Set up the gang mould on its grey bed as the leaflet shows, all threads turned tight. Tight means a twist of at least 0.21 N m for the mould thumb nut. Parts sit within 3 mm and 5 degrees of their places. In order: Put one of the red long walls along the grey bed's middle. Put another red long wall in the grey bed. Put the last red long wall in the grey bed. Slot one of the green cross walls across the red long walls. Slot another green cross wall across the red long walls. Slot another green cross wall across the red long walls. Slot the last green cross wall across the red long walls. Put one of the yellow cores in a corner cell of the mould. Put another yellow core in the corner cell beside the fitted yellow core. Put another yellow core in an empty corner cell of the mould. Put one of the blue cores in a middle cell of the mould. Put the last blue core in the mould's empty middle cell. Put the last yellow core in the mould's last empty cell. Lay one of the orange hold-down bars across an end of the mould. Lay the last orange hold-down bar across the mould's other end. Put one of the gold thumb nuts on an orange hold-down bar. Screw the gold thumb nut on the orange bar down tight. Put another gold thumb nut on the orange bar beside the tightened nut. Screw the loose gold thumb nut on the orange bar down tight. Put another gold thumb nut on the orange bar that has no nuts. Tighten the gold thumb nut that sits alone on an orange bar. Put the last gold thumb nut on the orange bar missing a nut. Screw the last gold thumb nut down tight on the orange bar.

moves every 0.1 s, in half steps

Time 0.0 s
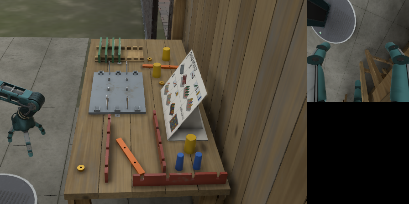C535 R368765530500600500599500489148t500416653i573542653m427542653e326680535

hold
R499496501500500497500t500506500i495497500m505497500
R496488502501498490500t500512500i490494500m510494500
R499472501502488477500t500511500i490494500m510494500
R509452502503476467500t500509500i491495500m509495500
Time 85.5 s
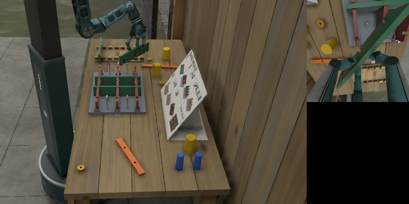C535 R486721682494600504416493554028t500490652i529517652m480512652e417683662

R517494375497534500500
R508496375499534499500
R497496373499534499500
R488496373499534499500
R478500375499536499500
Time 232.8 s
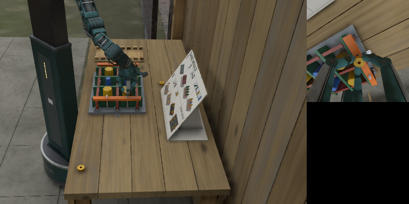C535 R477733592499600500420499440022t500484652i518511652m483510651e433671640

Ri470484479m529487481
Ri470484479m529487481
Ri470484479m529487481
Ri470484479m529487482
Ri469484479m529488482
Ri469484479m530488482
Ri469484479m530488482
Rt501521488i469484478m530488481
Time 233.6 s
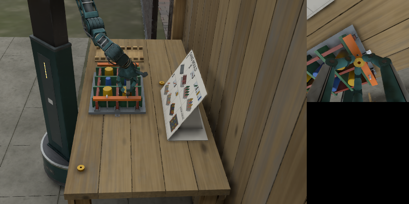C535 R477733592499600500420499440022t500484652i518511652m483510652e433671641

R500498503t501521488i469484478m530488481
R502498504496500499500i469484479m530488482
R503500506i469484479m530488482
R502504504t501521489i469484479m530488482
R500506503i469484478m530488481
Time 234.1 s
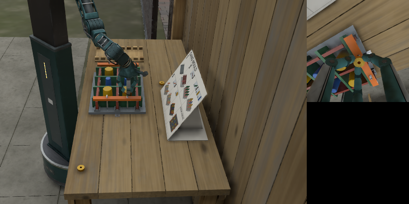C535 R477733593500600498420499440022t500484652i518510652m483510652e433673642

R500508500i469484478m530488481
R500510500t501521488i469484478m530488481
R500510500t501521488i469484478m530488481
R500510500t501521488i469484478m530488481
R500510500i469484479m530488482
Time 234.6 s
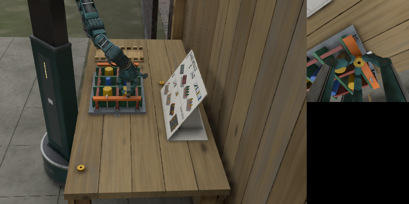C535 R477736593500600498420499440022t500483652i518510652m483510651e433673642

R500510500t501521489i469484479m530489482
R500508500t501521489i469484479m530489482
R500504500500512500500i469484478m530489481
R500502500500530500500t501515492i475487484m524493487
R500500500499552499500t501513493i477488486m522494489
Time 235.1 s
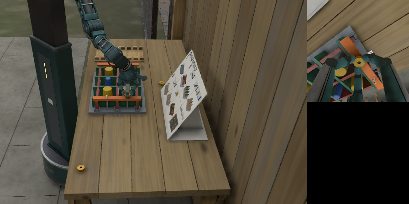C535 R477738593500600498412499453022t500483652i518511652m483510652e432675643

R500500500500574500500t501515493i474487484m523493488
R501502499500588500500t501515492i474487483m523493488
R501502499500594500500t501515492i474487483m523493488
R500500500499594501500t501517491i471485481m526491486
R500502500499594501500t501520490i469484478m529490483
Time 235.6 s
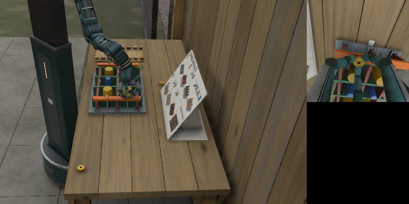C535 R478738592498600499406498533022t500483652i518510652m483510652e429686654

R500502500500584500500t501521489i468483477m530489482
R500500500499566499500t501521489i468483477m530489482
R500500500499544501500t501520489i469484478m530489482
Rt501520489i469484478m530489482
Rt501518491i472485481m527491485
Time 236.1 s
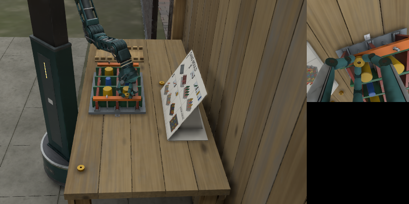C535 R478738592498600499428499570022t500483652i518511652m483510651e430689659

R500500500500500500500t501513494i476488486m522494489
Rt501513494i476488486m522495490
Rt500507497i487494494m512497495
Rt500501500i499500500m501500500
Rt500499500i501500500m499500500
Rt500499500i501500500
Rt500498499i501501499m499501499
Rt500498499i502501499m498501499
Rt500489500i507504500m493504500
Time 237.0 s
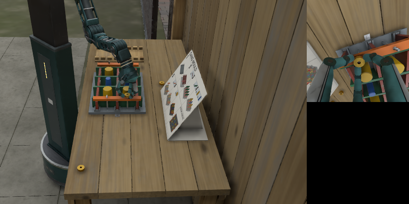C535 R478738592498600499428499570029t500480652i521512652m480511651e430688659

Rt500490501m493504501
Rt500493501i504502501m495503501
hold
Ri499499500
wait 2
R500502500
Re499492501
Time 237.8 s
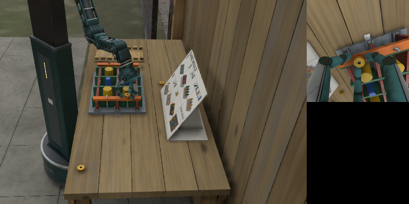C535 R478738592498600499428499570042t500471653i526515652m475515652e430688659

R499500501e499486501
R499498501e499486501
hold
hold
Rm501500500
